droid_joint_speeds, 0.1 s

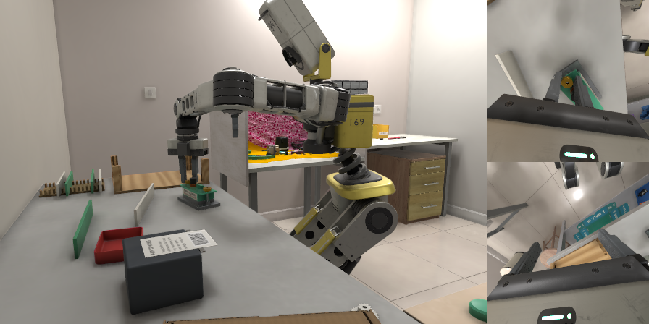R joints 99 52 -75 130 -71 103 -99, 309 -171 915, 0 0 -100, 0 100 0, 110. L joints 99 35 -102 100 -84 82 -40, 446 129 805, 0 0 -100, -97 24 0, 24. Torso joints 261. Base. Camera 284 1124 1022, 0 -99 -17, -100 1 -2

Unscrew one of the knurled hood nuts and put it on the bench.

[-0.01, 0.00, 0.00, 0.00, -0.01, 0.00, 0.00, 0.00, 0.00, -0.03, -0.02, -0.05, 0.01, -0.02, 1.70, 1.00, 0.003, 0.000, 0.000, 0.00]
